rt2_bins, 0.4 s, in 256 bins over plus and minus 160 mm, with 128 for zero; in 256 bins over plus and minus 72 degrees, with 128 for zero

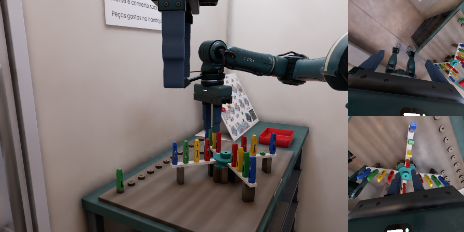R 360 -391 176, -1 0 -100, 63 -77 0, 28. L 416 34 362, 0 0 -100, 0 -100 0, 110. Base. Camera 386 373 387, 10 -97 -23, -99 -10 -1

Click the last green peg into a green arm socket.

0 212 160 120 128 128 147 190 128 128 128 128 128 128 0 128 128 128
